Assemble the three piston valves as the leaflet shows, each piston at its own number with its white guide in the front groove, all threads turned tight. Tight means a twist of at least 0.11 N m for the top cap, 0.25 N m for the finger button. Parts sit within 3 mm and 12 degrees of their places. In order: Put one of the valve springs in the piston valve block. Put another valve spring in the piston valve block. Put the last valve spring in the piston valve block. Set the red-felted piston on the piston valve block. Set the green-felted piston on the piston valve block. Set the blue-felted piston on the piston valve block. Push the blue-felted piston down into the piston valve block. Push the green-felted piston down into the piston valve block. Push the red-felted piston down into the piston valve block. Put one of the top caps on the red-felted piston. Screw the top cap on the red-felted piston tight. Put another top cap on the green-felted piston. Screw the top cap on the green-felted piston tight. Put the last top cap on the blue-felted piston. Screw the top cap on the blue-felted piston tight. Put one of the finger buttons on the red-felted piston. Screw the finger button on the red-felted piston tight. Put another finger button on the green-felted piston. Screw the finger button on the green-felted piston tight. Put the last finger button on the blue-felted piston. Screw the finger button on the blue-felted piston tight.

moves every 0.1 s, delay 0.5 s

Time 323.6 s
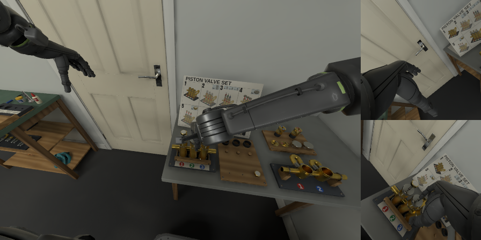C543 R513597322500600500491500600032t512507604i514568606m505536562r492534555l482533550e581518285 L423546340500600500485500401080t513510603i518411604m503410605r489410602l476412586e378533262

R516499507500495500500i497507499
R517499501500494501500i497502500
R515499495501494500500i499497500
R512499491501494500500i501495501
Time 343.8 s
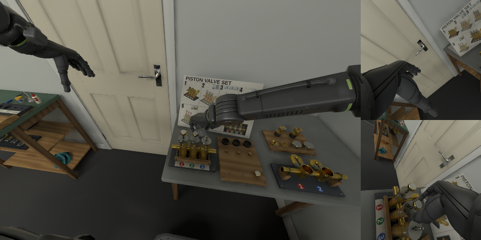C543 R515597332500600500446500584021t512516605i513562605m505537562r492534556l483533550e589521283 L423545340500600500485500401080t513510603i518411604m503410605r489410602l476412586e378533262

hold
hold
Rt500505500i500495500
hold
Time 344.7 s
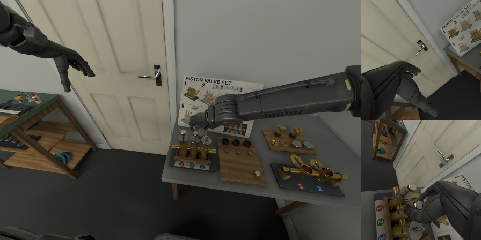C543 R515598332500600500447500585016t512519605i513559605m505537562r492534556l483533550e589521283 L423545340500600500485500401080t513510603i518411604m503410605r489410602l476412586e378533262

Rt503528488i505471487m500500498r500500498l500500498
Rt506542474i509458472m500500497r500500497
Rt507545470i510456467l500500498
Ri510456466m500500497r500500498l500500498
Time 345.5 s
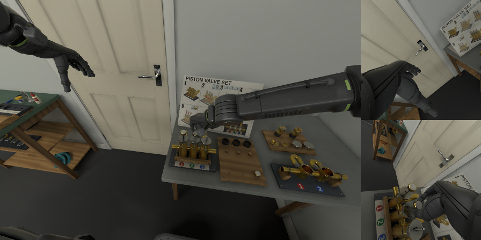C543 R515598332500600500447500585007t512527604i513556605m505537560r492534553l482533548e589521283 L423545340500600500485500401080t513510603i518411604m503410605r489410602l476412586e378533262

R500499498500514500500m500500498r500500498l500500498e492496503
R499498498500514500500
R499498498500513500500
R499498499500512500500m500500498r500501498l500501499
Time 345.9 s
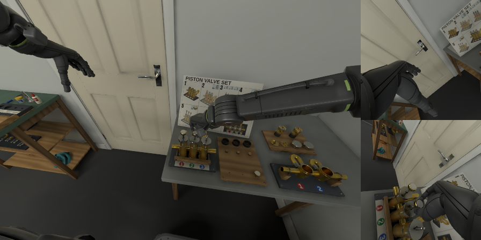C543 R514598332500600500449500586006t512528603i513557605m505537557r492534551l483533546e589521283 L423545340500600500485500401080t513510603i518411604m503410605r489410602l476412586e378533262

R500498499500511500500
R500499499500510500500
R500499499500510500500
R500499499500514500500
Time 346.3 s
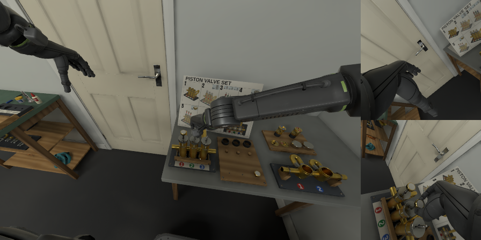C543 R514598332500600500463500593006t509529603i513558604m505537555r492534549l482533544e586520284 L423546340500600500485500401080t513510603i518411604m503410605r489410602l476412586e378533262

R500499499500520500500t514540473m500501499r499501499l500501499
R500499499500526500500e479493506
R500499499500529500500
R500499499500526499500
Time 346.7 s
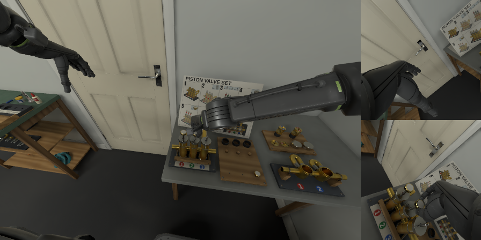C543 R514598332499600500474500597005t507529603i513557604m506537553r492534548l482534544e584520285 L423546340500600500485500401080t513510603i518411604m503410605r489410602l476412586e378533262

R500499499500520499500t518539473i511454468r500501500
R501499499500498500500
Rt520539472
hold
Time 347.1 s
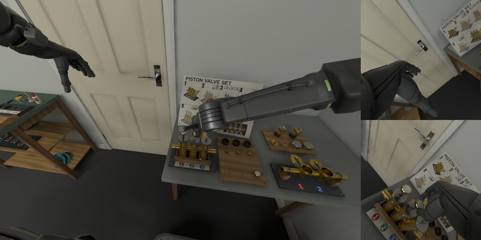C543 R514598332499600500500500600005t505529602i514557604m505538552r491535547l482535543e579519287 L423546340500600500485500401080t513510603i518411604m503410605r489410602l476412586e378533262

Rt520540472
hold
R500499499500501500500
R500499498500503500500t520540471
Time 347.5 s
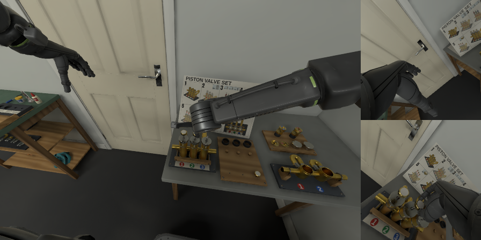C543 R514598332499600500508500600005t504530602i514556604m505538552r491536547l482535543e578519287 L424545340500600500485500401080t513510603i518411604m503410605r489410602l476412586e378533262

R500499498500506499500
R500498498500508499500
R499498499500509499500i512455469
hold
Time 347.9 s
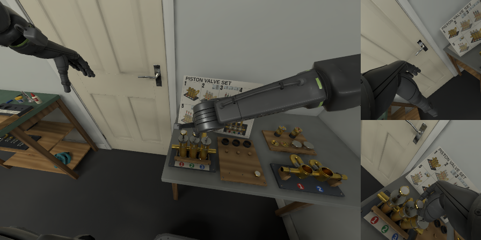C543 R514598332499600500506500600005t505529602i514556604m505538552r491536547l482535543e578519287 L423546340500600500485500401080t513510603i518411604m503410605r489410602l476412586e378533262

Rt509536473i511455469
R491498500t508532476i510459471
R490499498500500500500t507522483
R491499497t508521484
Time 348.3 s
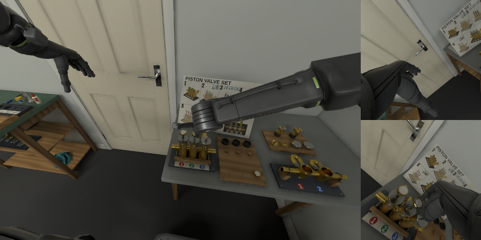C543 R515598332500600500513500599002t510532602i513556604m505538552r491536547l482535543e575519288 L423545340500600500485500401080t513510603i518411604m503410605r489410602l476412586e377533262

Ri510461471
Rt509521483
hold
R497499499500500500500i510460470
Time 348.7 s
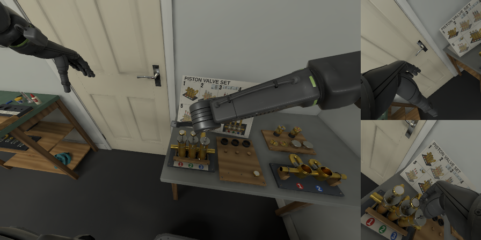C543 R515598332500600500517500599000t510547595i514549603m506538552r491536547l482535543e574518288 L423545340500600500485500401080t513510603i518411604m503410605r489410602l476412586e376533262

hold
hold
hold
Rt509522482
R499499499500500500500
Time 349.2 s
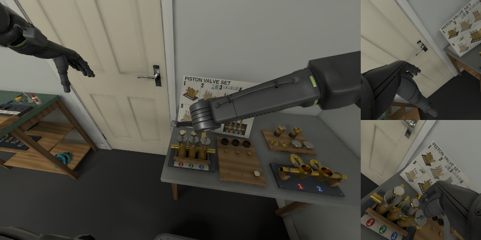C543 R515598332500600500517500598000t510547596i513549603m506538552r491536547l482535543e574518288 L423545339500600500485500401080t513510603i518411604m503410605r489410602l476412586e376533262

hold
Rt508522481
Rt508522480i510463471
R500499499500500500500t508521480i510464472
hold
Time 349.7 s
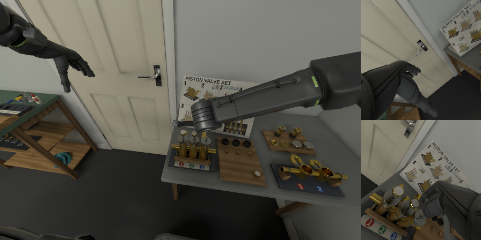C543 R516598332500600500518500598000t510546596i514548603m506538552r491536547l482535543e576519288 L423545340500600500485500401080t513510603i518411604m503410605r489410602l476412586e377533262

Rt509517483i510468474
Ri510470476
Rt508516484i509472476
R497498495t508515486
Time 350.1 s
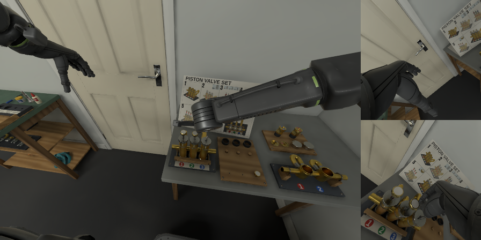C543 R517598333500600500518500598000t508548595i514545602m505538552r491536547l482535543e576519287 L423545339500600500485500401080t513510603i518411604m503410605r489410602l476412586e377533262

R495498495t507513488i509475479m500500501
R489498493500498501500t503498500i505491494m500498503r500499502l500500502
R484498492500497501500t500477510i500517507m500498507r500498505l501497504
Rt501465512i500530508m500498508r500499505l500499505
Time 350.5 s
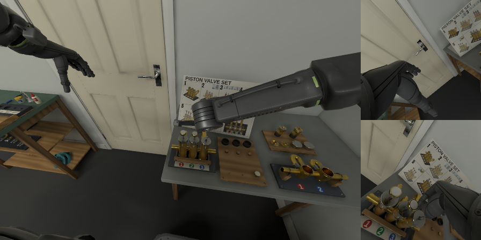C543 R517598333501600500519500598000t508549593i515540600m505538552r491536547l482535543e576519287 L423545339500600500485500401080t513510603i518411604m503410605r489410602l476412586e377533261

R487500494500498500500t501467510i500528506r500499503l500499503
Rt504478505i501519502m500500504r500500502
R500501500t505491502i500505500r500500502l500500501
R504500501t503498501i499497499
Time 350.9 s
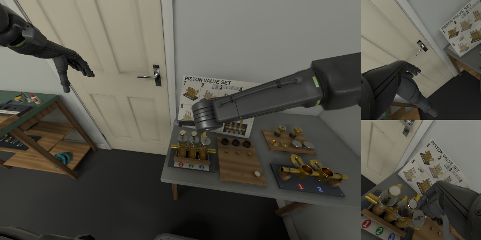C543 R516598333500600500518500598000t506549591i515539600m505538554r492535548l482535544e575519287 L423545339500600500485500401080t513510603i518411604m503410605r489410602l476412586e376533261

R505499500500493500500t502501501i499494499r500500502l500500501
R503498500500474500500i499496499l500500501
R501499499500455500500t501502500e534506488
R501499499500443500500t501502500i500498499r500500501
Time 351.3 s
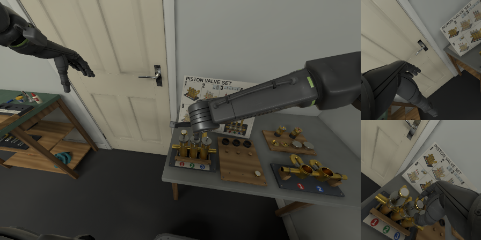C543 R514598332500600500516500599027t509514603i515570607m505536562r492534553l482533547e576519289 L423546340501600500485500401080t513510603i518411604m503410605r489410602l476412586e379533262

R502499499501447501500l501500501
R502498500501464501500i499499500
hold
Rl500499500
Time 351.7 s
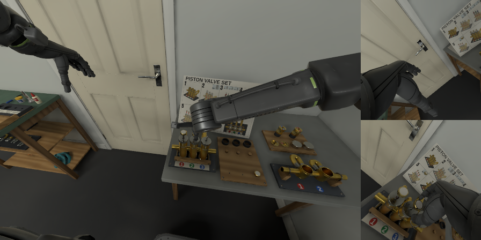C543 R515598332500600500501500600024t511514604i514565606m505536562r492534555l482533549e581520287 L423546340500600500485500401080t513510603i518411604m503410605r489410602l476412586e378533262

Ri500499500
hold
hold
Ri500497500
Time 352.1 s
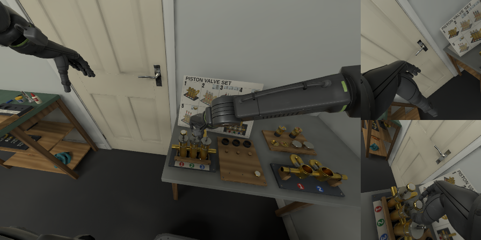C543 R514598332500600500449500586022t512516604i513563606m505536562r492534556l482533550e589522283 L423545340500600500485500401080t513510603i518411604m503410605r489410602l476412586e378533262

Rt501504501i500494500
Ri500494500
Ri500493499
Rt500505500i500493500
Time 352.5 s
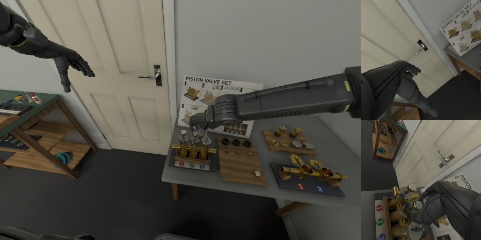C543 R515597332500600500447500585021t512516604i513563606m505536562r492534556l482533550e590522283 L423545340500600500485500401080t513510603i518411604m503410605r489410602l476412586e378533262

Rt500506500i500499500
Rt500506500
Rt500505499i501491498
Rt502524491i505471488m500500498r500500498l500501499
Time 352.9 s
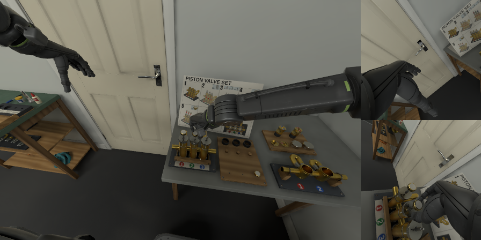C543 R515598332500600500447500585016t513519605i513557606m505536562r492534556l482533550e589522283 L423545340500600500485500401080t513510603i518411604m503410605r489410602l476412586e378533262

Rt505539478i509457473m500500497l501500498
Rt507546469i512454464r500500497
Rm500500497l501500498
Ri512453463r500500498l501500498
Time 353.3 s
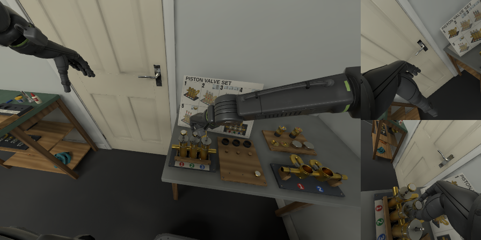C543 R515597332500600500447500585011t513523605i513557606m505536562r492534556l482533550e589522283 L423545340500600500485500401080t513510603i518411604m503410605r489410602l476412586e378533262

R500499498500504501500t508541472i513451462m500500497r500500498
R499499498500508501500t508539473r500500498l500500498e495498502
R499500497500512500500
R499500497500514500500m500500497r500500498l500500498
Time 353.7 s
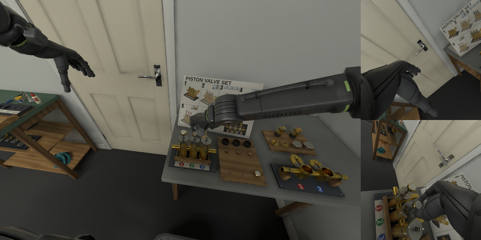C543 R515598332500600500447500585006t512527604i512555606m505537560r492534553l483533548e589522283 L423545340500600500485500401080t513510603i518411604m503410605r489410602l476412586e378533262

R499499497500519500500
R499499498500524500500
R499499499500528500500t508538475i513449462m500501498r500501498l500501499e480495508
R498499499500529500500
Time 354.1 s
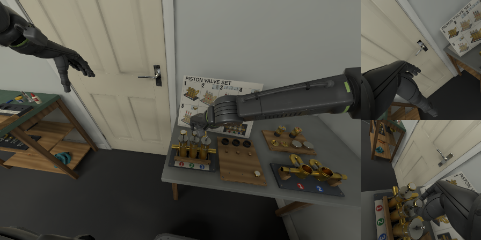C543 R515598332499600500452500588005t512529603i512557605m506537556r492534551l483533546e588522283 L423545340500600500485500401080t513510603i518411604m503410605r489410602l476412586e378533262

R499499499500525500500
R499499499500519500500
R500499499500513500500
R500499499500511500500t515538474r499501499l500501499
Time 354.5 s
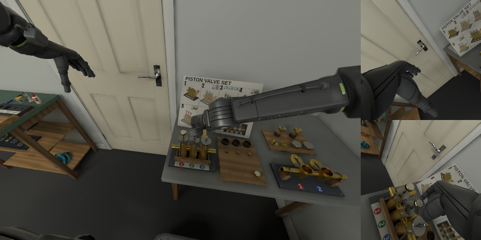C543 R515598332499600500473500596005t510530603i512558605m506537554r492534549l482533544e585521285 L423546340500600500485500401080t513510603i518411604m503410605r489410602l476412586e378533262

R500499499500510500500
R500499499500510499500
R500499499500510499500
R501499499500498500500t518538474i512450463r500501500
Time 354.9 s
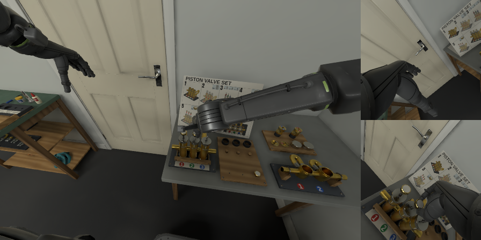C543 R514598332499600500499500600005t506530602i513557605m506538552r492535548l482534543e580520287 L423546340500600500485500401080t513510603i518411604m503410605r489410602l476412586e378533262

hold
R501499498500495501500t520538473
hold
hold
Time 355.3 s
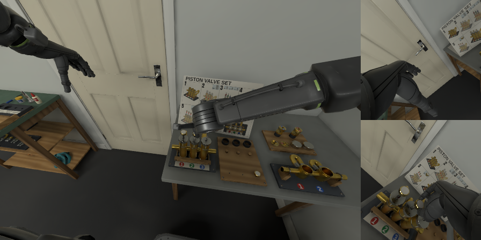C543 R514598332499600500511500599004t504530602i514557605m506538552r491535547l482535542e577520288 L423546340500600500485500401080t513510603i518411604m503410605r489410602l476412586e378533262

R500499499499503499500
R499498500499506499500t519539472i513451464
R499498500499509499500
R499498500500510499500
